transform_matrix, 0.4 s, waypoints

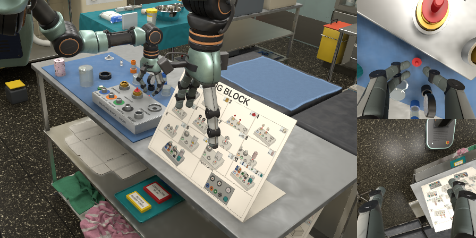R 409 -385 364, 0 0 -100, 0 100 0, 126, tips 0 -75 146, 12 74 147, -12 74 147. L 540 373 44, 0 0 -100, -74 67 0, 25, tips 0 22 145, 12 -21 146, -12 -20 147. Base. Camera 139 -960 736, 32 80 -51, 94 -34 6
right matrix: -1.000 0.000 -0.002 0.409 0.000 1.000 0.001 -0.385 0.002 0.001 -1.000 0.364; gripper: 0.126; thumb: 0.000 -0.075 0.146; index: 0.012 0.074 0.147; middle: -0.012 0.074 0.147
left matrix: -0.671 -0.741 -0.002 0.540 -0.741 0.671 0.001 0.373 0.001 0.002 -1.000 0.044; gripper: 0.025; thumb: 0.000 0.022 0.145; index: 0.012 -0.021 0.146; middle: -0.012 -0.020 0.147
base: 0.000 0.000 0.000

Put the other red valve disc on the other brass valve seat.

right matrix: -1.000 0.000 -0.001 0.409 0.000 1.000 0.000 -0.385 0.001 0.000 -1.000 0.364
left matrix: -0.671 -0.741 0.002 0.540 -0.741 0.671 0.002 0.373 -0.003 0.000 -1.000 0.042; middle: -0.012 -0.019 0.146
base: 0.000 0.001 0.000
